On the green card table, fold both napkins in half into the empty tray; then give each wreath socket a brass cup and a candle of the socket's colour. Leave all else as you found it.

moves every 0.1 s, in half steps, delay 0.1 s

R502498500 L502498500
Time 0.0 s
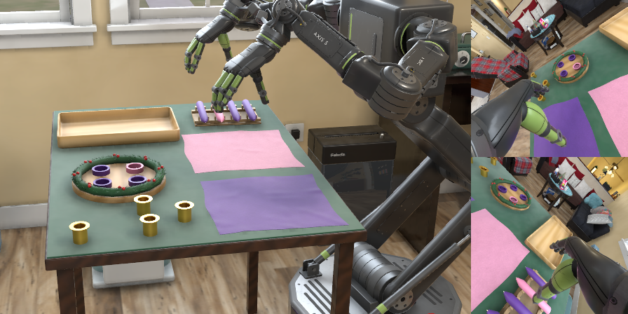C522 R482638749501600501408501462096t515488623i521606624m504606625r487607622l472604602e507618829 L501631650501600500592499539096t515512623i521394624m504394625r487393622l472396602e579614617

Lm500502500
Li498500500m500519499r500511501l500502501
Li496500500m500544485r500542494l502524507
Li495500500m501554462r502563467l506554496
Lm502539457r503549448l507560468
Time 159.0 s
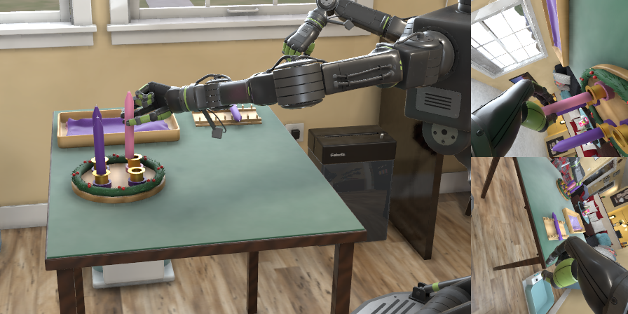C522 R545657814481597515438500422005t515532624i516561625m506544574r490540566l478539560e632626799 L436646661414532459545506411013t515467624i523438625m506439625r490457556l478458551e529605601

hold
L503496500t505476491i497514495m500510496
L502494501m499510495
L499492502501500493500
L497488500501500487500t504483494i499511496m499507497
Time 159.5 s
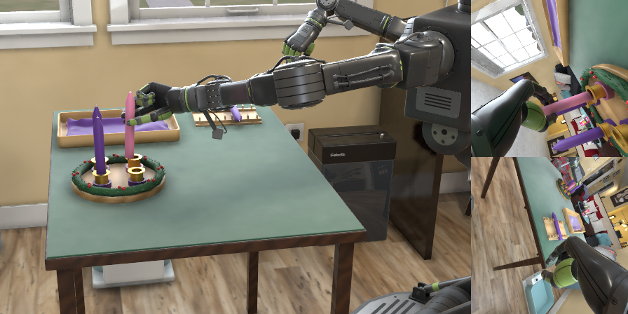C522 R545657814481597515438500422005t515532624i516561625m506544574r490540566l478539560e632626799 L436646661414531459545506411013t515467624i523438625m507440625r490457556l478458551e529605601

L497488500500500484500m500506498
L497490500499500483500t503482494
L496492502499502486500
L497492500501500490500m500507497
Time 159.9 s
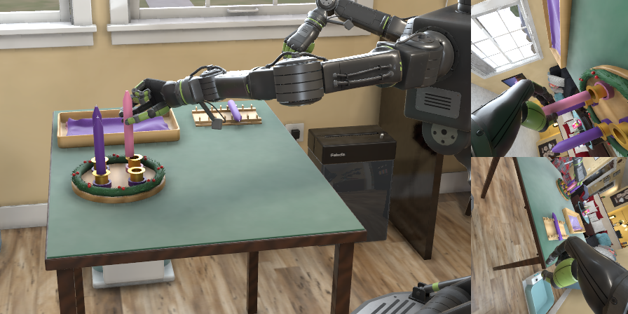C522 R545657813481597515438500422005t515532624i516561625m506544574r490540566l478539560e632626799 L435645661418541459545501411013t516467624i523438625m506440625r490457556l478458551e529603601

hold
hold
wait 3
L504498501
L508500499
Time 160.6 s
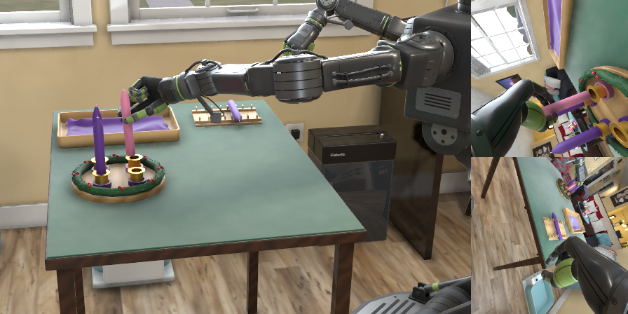C522 R545657813481597515438500422005t515532624i516561625m506544574r490540566l478539560e633626799 L435644661420544459545500411013t516467624i524438625m506440625r490457556l478458551e528602602

L511500499
L508500499
L506500500
L504502501
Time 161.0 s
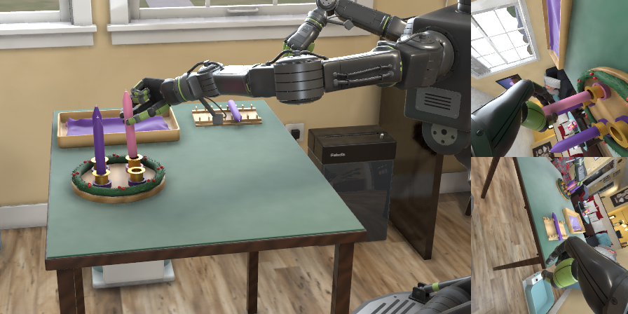C522 R545657813481597515438500422005t515532624i516561625m506544574r490540566l478539560e633626799 L436645661420544459545500411013t516467624i524438625m506440625r490457556l478458551e529603601

hold
L504500501t501482493
L503500500
L503500500
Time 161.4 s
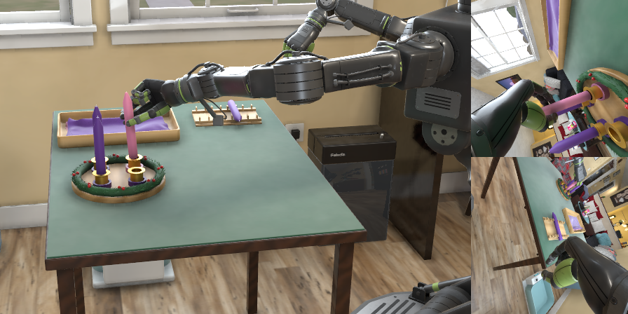C522 R545657813481597515438500422005t515532624i516561625m506544574r490540566l478539560e633626799 L436646661420544459545500411013t516467624i524438625m506440625r490457556l478458551e529603601

L500500500t503480493i498512496
L499500502t503479493m500508497
L497498500t503479492i498513496m500508496
L496498499
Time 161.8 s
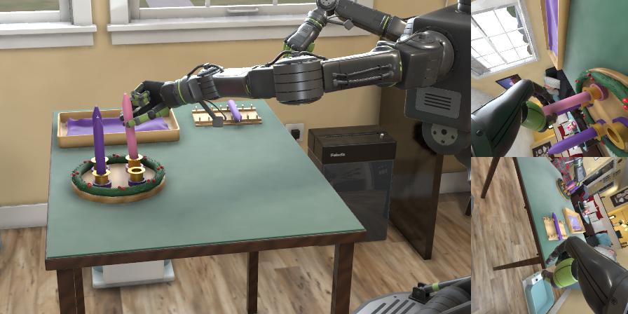C522 R545657813481597515438500422005t515532624i516561625m506544574r490540566l478539560e632626799 L436647661420544459545500411013t515467623i523438625m506440625r490457556l478458551e528603601

L500500500500500503500t502480493i498512496
L510500501499500510500
L516502500498500514500t502482494m499507497
L518502500500500516500i499511496
